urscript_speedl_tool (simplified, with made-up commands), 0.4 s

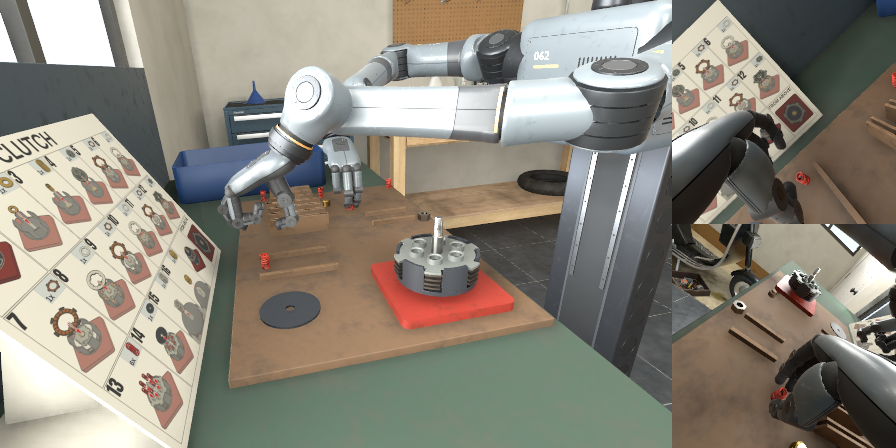R 18 272 808, 0 100 0, 13 0 -99, 19, tips 17 29 123, 25 64 124, 6 65 124, -13 40 67. L -132 232 553, 0 100 0, 100 0 5, 27, tips 17 -16 108, 27 -76 109, 6 -43 74, -13 -40 67. Base. Camera 310, -2 38 92, 100 6 0

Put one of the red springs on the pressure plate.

right: speedl(in_tool([0.000, 0.001, 0.001, 0.00, 0.00, 0.00]), a=5)
right: rq_move(222)
right: set_thumb([0.001, 0.012, -0.001])
right: set_index([0.000, -0.010, 0.000])
right: set_middle([0.000, -0.013, 0.000])
right: set_ring([0.000, 0.000, 0.000])
left: speedl(in_tool([0.000, 0.000, 0.000, 0.00, 0.00, 0.00]), a=5)
left: rq_move(184)
left: set_thumb([0.000, 0.000, 0.000])
left: set_index([0.000, 0.000, 0.000])
left: set_middle([0.000, 0.000, 0.000])
left: set_ring([0.000, 0.000, 0.000])
set_base([0.000, 0.000, 0.000])
